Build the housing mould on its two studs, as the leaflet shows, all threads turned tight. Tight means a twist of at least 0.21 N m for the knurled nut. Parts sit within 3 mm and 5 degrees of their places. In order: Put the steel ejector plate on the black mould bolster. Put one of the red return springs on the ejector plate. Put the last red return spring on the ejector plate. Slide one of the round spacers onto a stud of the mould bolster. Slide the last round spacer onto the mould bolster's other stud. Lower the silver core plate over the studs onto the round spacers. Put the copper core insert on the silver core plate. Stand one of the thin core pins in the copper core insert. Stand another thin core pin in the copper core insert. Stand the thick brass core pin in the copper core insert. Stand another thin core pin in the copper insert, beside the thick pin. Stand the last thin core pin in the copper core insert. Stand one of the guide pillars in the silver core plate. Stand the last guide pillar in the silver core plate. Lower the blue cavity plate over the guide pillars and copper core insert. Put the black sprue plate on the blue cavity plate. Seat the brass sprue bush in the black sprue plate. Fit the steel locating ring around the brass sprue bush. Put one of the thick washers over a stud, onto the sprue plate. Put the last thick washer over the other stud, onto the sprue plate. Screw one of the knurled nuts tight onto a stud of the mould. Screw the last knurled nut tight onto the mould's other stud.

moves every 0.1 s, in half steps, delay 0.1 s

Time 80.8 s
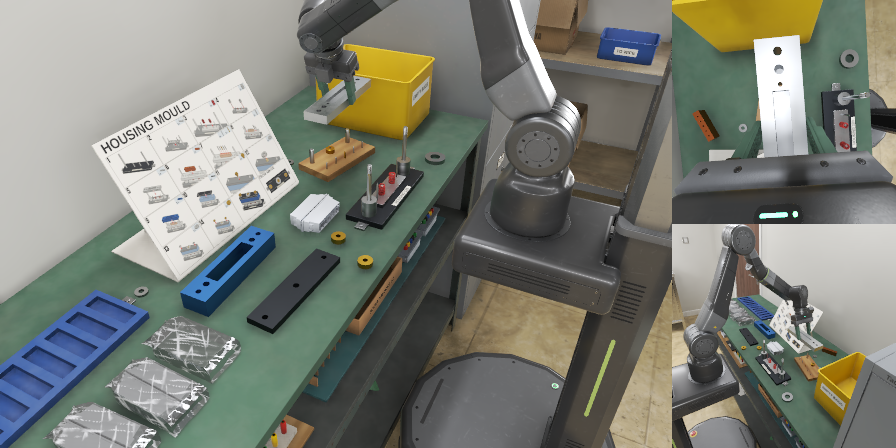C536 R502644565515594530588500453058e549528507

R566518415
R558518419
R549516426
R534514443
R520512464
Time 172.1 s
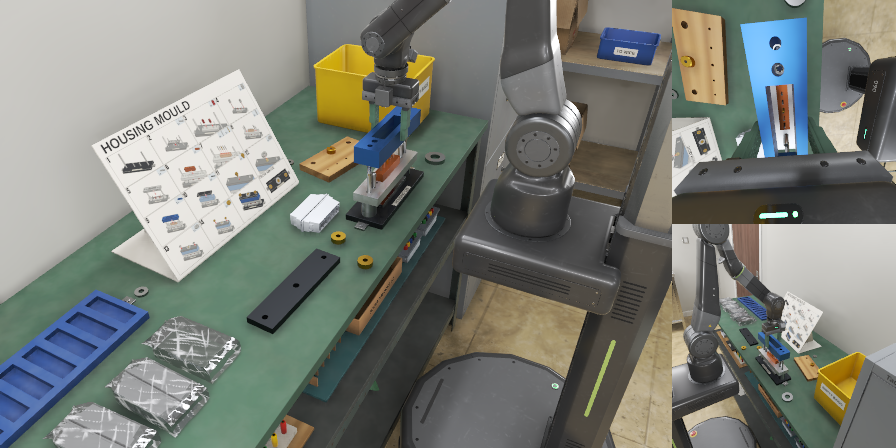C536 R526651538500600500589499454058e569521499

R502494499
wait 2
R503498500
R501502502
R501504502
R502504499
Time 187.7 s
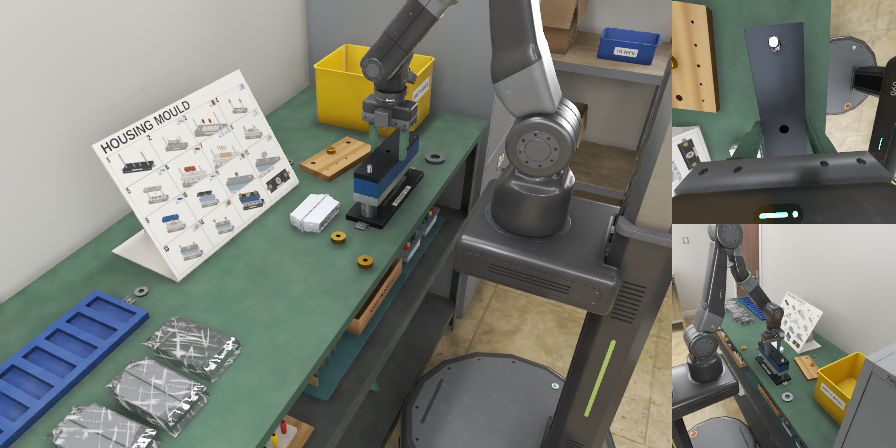C536 R526663538500600500588500453058e558525504

R502500499500500500514
hold
hold
hold
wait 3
R500492500
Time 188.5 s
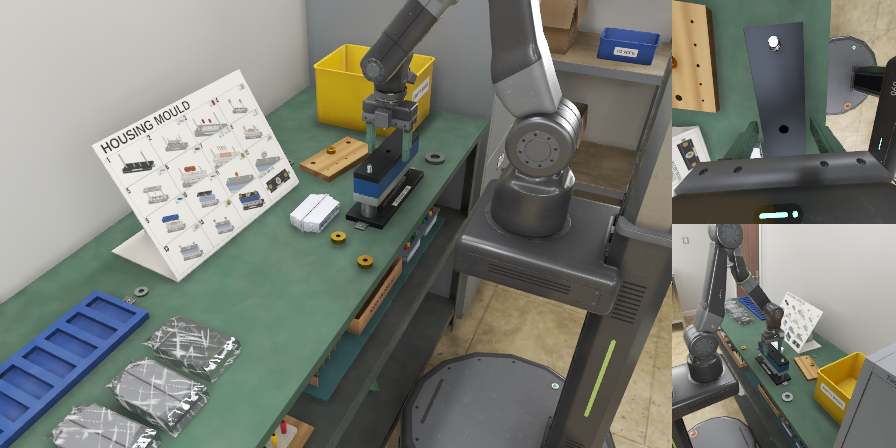C536 R526663538500600500588500453072e558525504

R500482500500500500466
R497470505
R493464513
R475468533
R457478552
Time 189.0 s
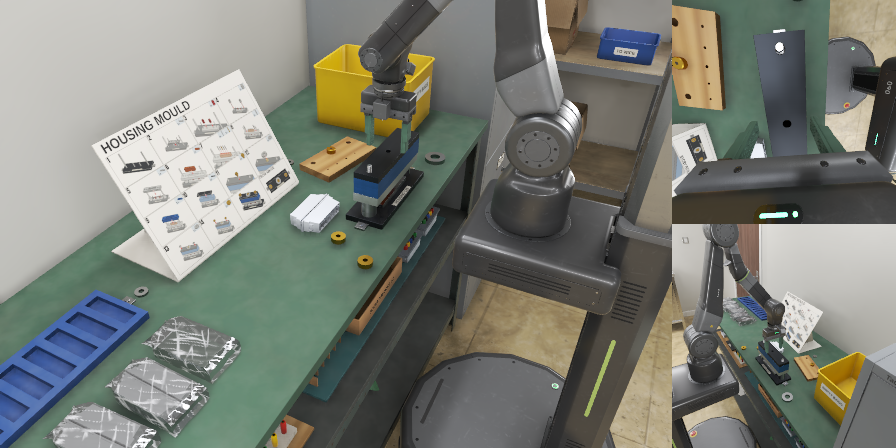C536 R524656540500600500588500453062e562523503

R446494568
R442508576
R444524574
R449538571
R453548567
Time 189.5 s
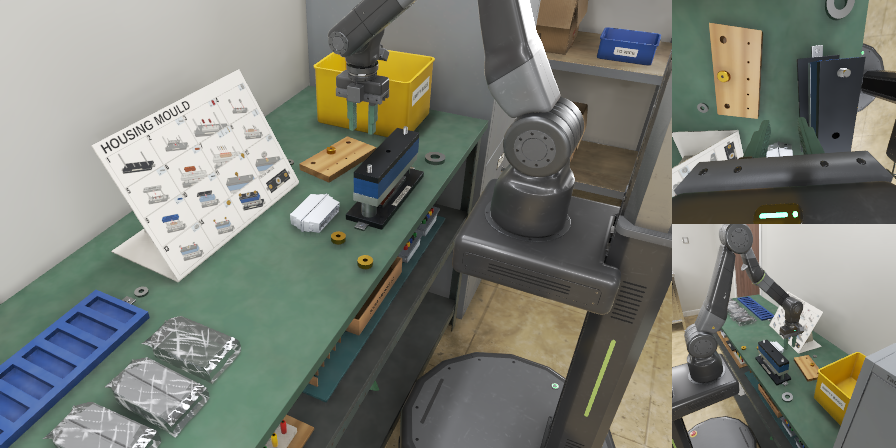C536 R509658560501600500588499453038e548531516

R458556566
R459558565
R464558564
R468550556
R471540548
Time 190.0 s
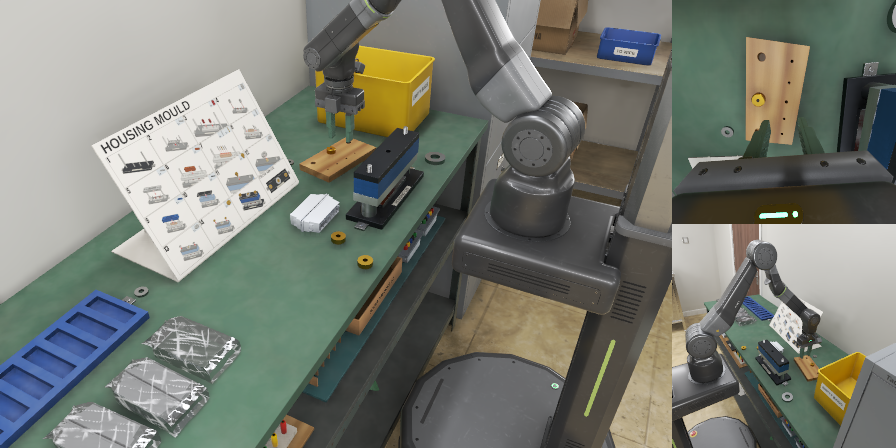C536 R497674578501600500588499453038e533547532

R480526536
R489516521
R495506509
hold
hold
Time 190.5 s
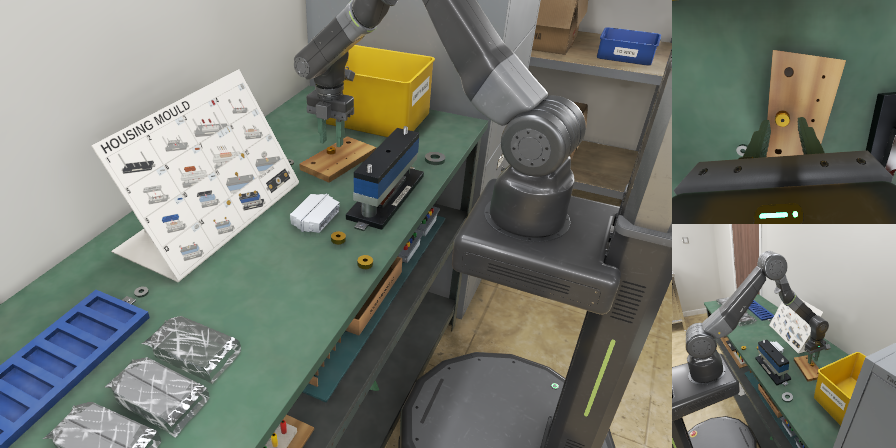C536 R493680585500600500588500453038e529552536

R500504497
R499510498498500501500
R499520498
R500524500
R500520500
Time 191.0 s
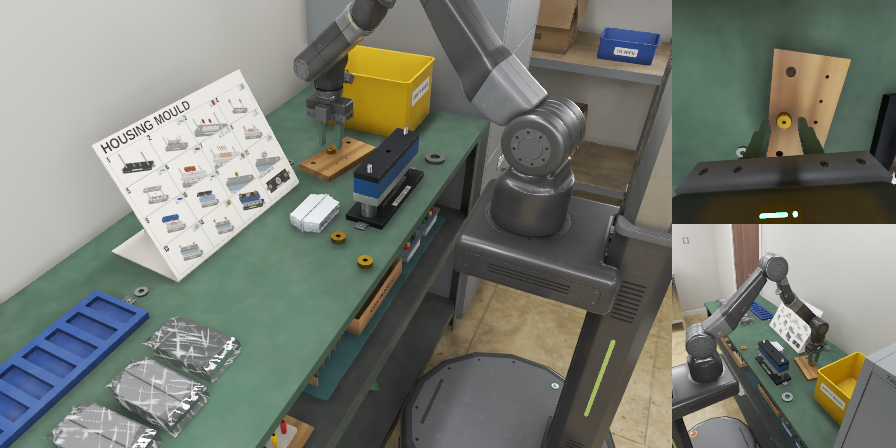C536 R492683585500600499588500453038e528554538

R502512499501498502500
hold
hold
hold
R500500500500500500462
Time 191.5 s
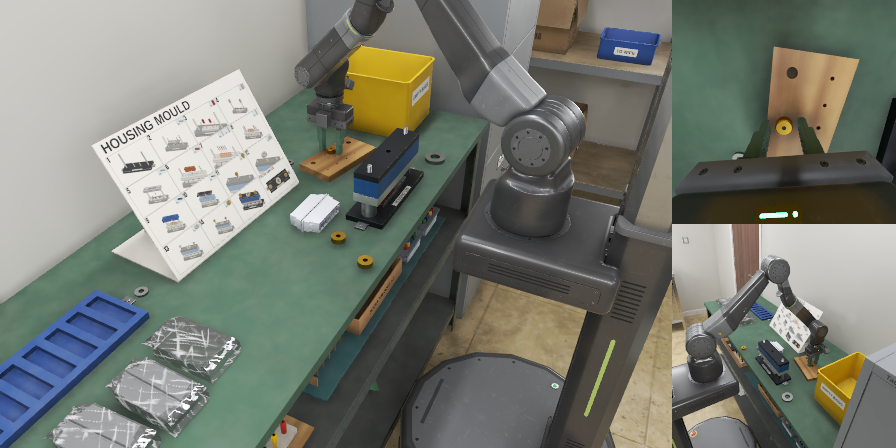C536 R492686585499600500589500454038e527555538

hold
R502498499
hold
hold
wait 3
R500492497
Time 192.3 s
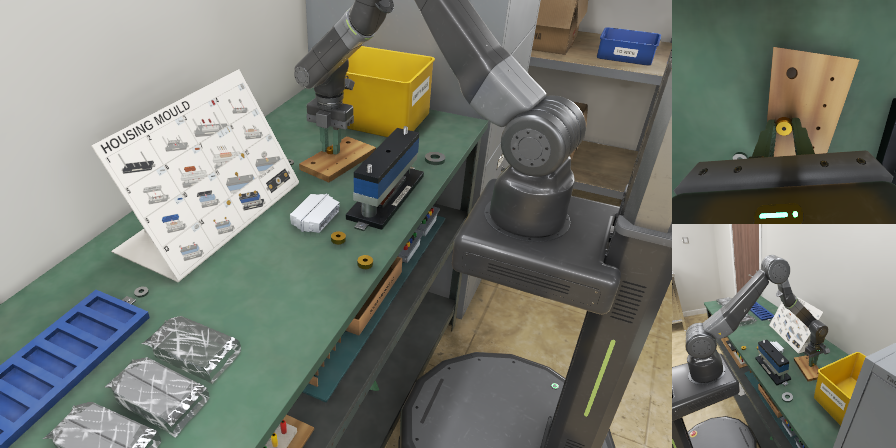C536 R492686585499600500589500454023e527555538

R500484497
R503474495
R509466488
R517458474
R530452457
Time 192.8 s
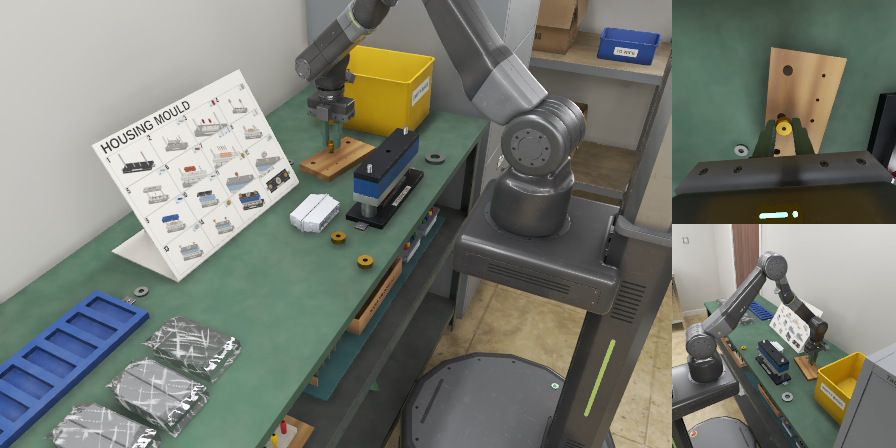C536 R494679583499600500589500454023e531550534

R540448441
R544444433
R545442431
R545440431
R545440431
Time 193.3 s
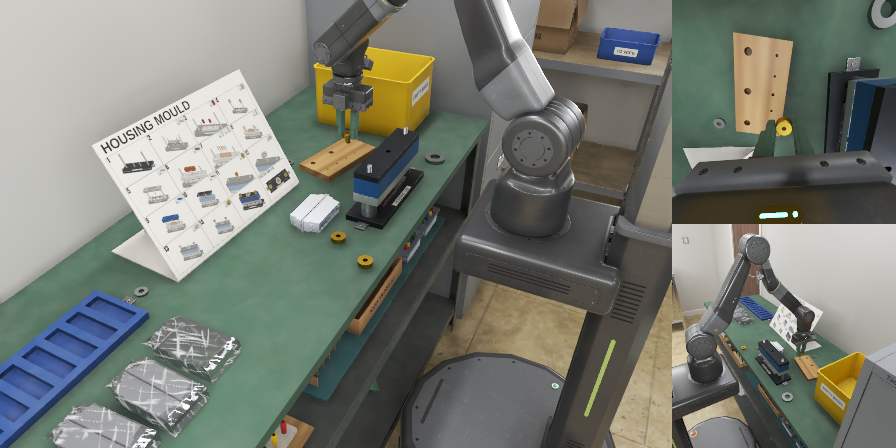C536 R506663565499600500589501454023e545534520

R544442430
R545450427
R548466422
R546484423
R539500434
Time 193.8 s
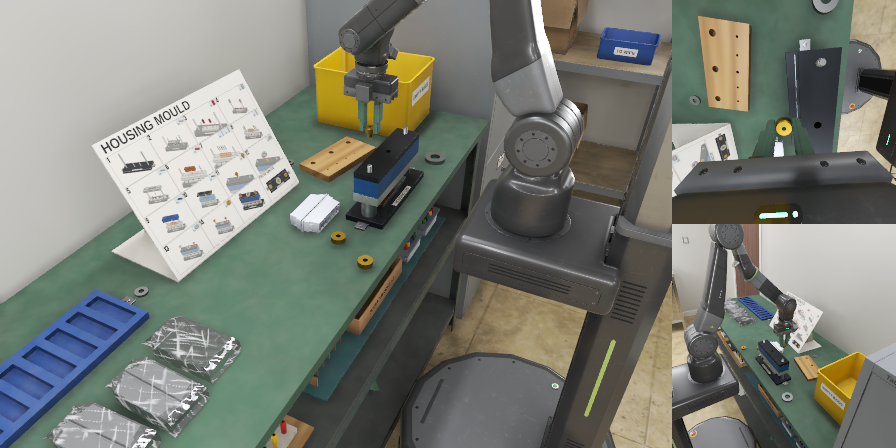C536 R518653545499600500589501454023e562523504

R530508451
R521508468
R512504483
hold
hold
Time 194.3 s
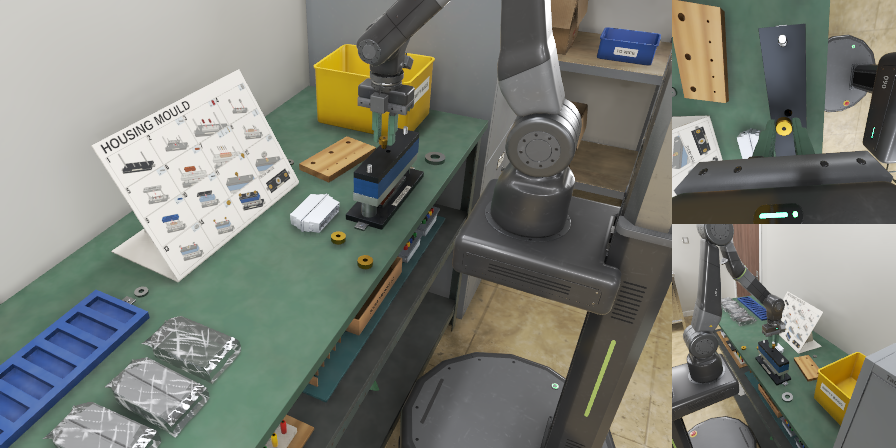C536 R523654537499600500589500453023e565522500

R500500500
hold
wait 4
R508500501
R514502505502502499500
R514504505
